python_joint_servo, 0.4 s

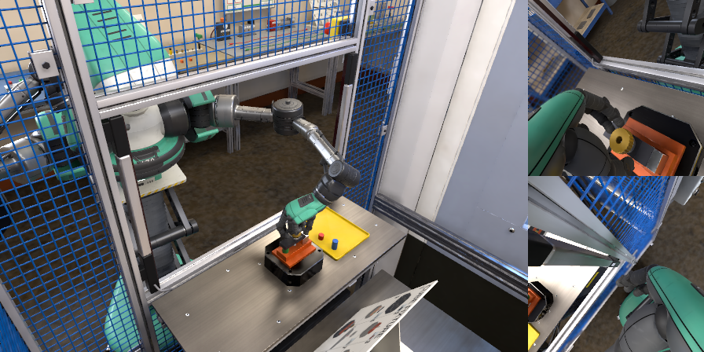R joints 107 58 -32 139 -58 109 -7, 282 -107 378, 18 79 -58, 35 -60 -72, 96, tips 15 -12 123, 21 106 124, 4 106 125, -13 107 122, -28 104 102. L joints 106 47 -97 65 131 -94 -98, 545 254 131, -1 0 -100, 45 89 0, 38, tips 15 -20 125, 24 -73 126, 6 -73 125, -10 -41 63, -22 -40 56. Torso joints 191. Base. Camera 1100 -258 821, -67 48 -56, 57 82 2
right.servo_j([1.865, 1.006, -0.559, 2.426, -1.014, 1.896, -0.125])
right.gripper.move(0.096)
right.move_thumb(0.015, -0.012, 0.123)
right.move_index(0.021, 0.106, 0.124)
right.move_middle(0.004, 0.106, 0.125)
right.move_ring(-0.013, 0.107, 0.122)
right.move_little(-0.028, 0.104, 0.102)
left.servo_j([1.848, 0.817, -1.694, 1.140, 2.286, -1.642, -1.705])
left.gripper.move(0.038)
left.move_thumb(0.015, -0.020, 0.125)
left.move_index(0.024, -0.073, 0.126)
left.move_middle(0.006, -0.073, 0.125)
left.move_ring(-0.010, -0.041, 0.063)
left.move_little(-0.022, -0.040, 0.056)
torso.move(0.191)
base.move(0.000, 0.000, 0.000)

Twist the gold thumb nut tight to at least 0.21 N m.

right.servo_j([1.860, 1.009, -0.558, 2.429, -1.016, 1.894, -0.127])
left.servo_j([1.952, 1.141, -1.790, 1.607, 2.120, -1.063, -0.855])
left.gripper.move(0.039)
left.move_thumb(0.015, -0.019, 0.125)
left.move_middle(0.007, -0.074, 0.125)
left.move_ring(-0.010, -0.041, 0.065)
left.move_little(-0.022, -0.040, 0.058)
torso.move(0.192)
